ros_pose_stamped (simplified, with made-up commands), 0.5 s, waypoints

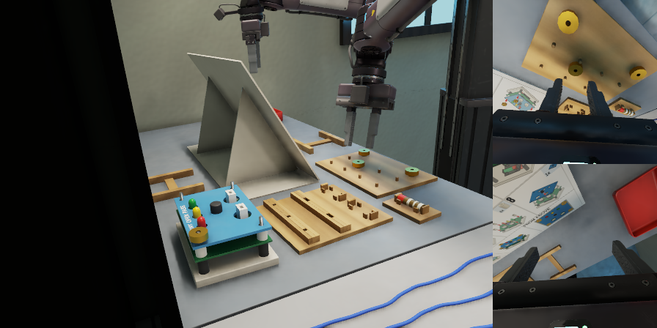R 429 -111 212, 0 0 -100, 0 -100 0, 110. L 193 169 66, 17 29 -94, -85 53 1, 36. Base. Camera 334 938 322, 13 -93 -36, -99 -10 -9
right_pose: {position: {x: 0.4290, y: -0.1114, z: 0.2120}, orientation: {x: 1.000, y: 0.000, z: -0.001, w: 0.001}}
right_gripper: {position: 0.1100}
left_pose: {position: {x: 0.1933, y: 0.1690, z: 0.0659}, orientation: {x: -0.479, y: 0.861, z: 0.088, w: 0.149}}
left_gripper: {position: 0.0364}
base: {forward: 0.0000, left: 0.0000, turn_left: 0.000}

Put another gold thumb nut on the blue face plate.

right_pose: {position: {x: 0.4291, y: -0.1114, z: 0.2119}, orientation: {x: 1.000, y: 0.000, z: -0.001, w: 0.001}}
left_pose: {position: {x: 0.1932, y: 0.1696, z: 0.0263}, orientation: {x: -0.479, y: 0.860, z: 0.086, w: 0.153}}
left_gripper: {position: 0.0324}
base: {forward: 0.0000, left: -0.0001, turn_left: 0.000}
